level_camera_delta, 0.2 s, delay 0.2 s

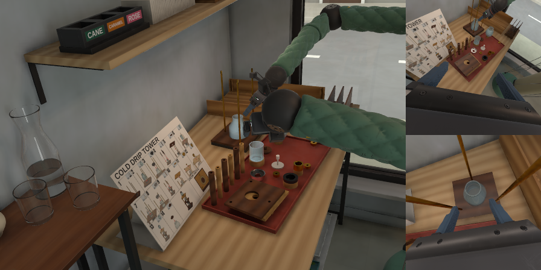R 143 757 1563, -49 81 31, 52 -1 85, 70. L 130 496 891, -2 64 77, 100 0 3, 110. Camera 927, -4 49 87, 100 9 0

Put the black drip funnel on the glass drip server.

R556514418499501500503 L499500500500500500500
